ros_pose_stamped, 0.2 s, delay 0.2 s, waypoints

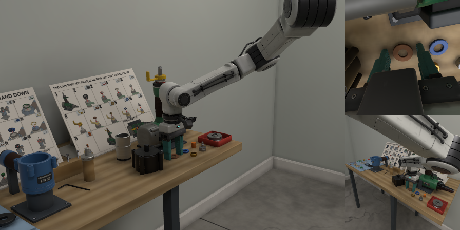R 774 133 13, 0 0 -100, 23 -97 0, 52. Camera -342 912 555, 79 -55 -28, -58 -81 -3
pose: {position: {x: 0.7740, y: 0.1331, z: 0.0126}, orientation: {x: -0.993, y: -0.115, z: 0.001, w: 0.001}}
gripper: {position: 0.0516}

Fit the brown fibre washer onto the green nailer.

pose: {position: {x: 0.7739, y: 0.1329, z: 0.0124}, orientation: {x: -0.994, y: -0.109, z: 0.002, w: -0.001}}
gripper: {position: 0.0116}
